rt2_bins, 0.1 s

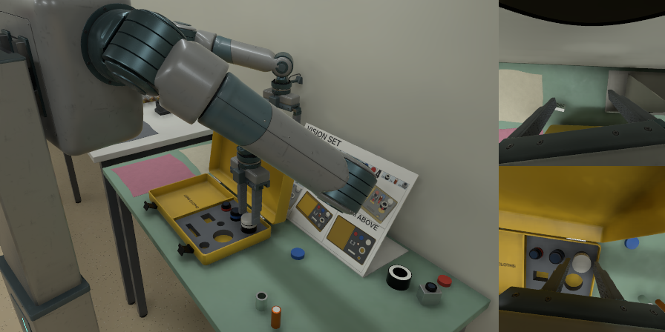R 408 -138 80, 0 0 -100, -18 -98 0, 56. L 722 29 176, 0 0 -100, 0 -100 0, 128. Base. Camera -258 -808 743, 62 63 -47, 71 -70 1

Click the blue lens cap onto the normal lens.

0 128 116 130 128 128 128 143 128 128 128 128 128 128 0 128 128 128
